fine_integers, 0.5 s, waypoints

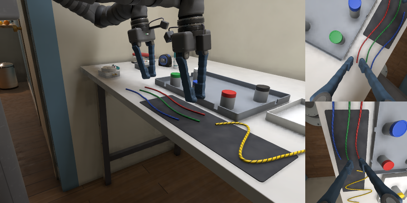R 671 60 858, 15 -6 -99, 61 79 5, 19. L 503 261 854, 22 -11 -97, -43 -90 0, 19. Camera 657 -457 1042, -17 91 -38, 98 20 2
67127,6027,85785,9612,28182,-98,1878,50255,26055,85356,29896,-6709,3649,1883

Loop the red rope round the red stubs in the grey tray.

68347,7039,85505,7944,28443,186,1878,50295,25332,84922,29726,-7152,3820,1883
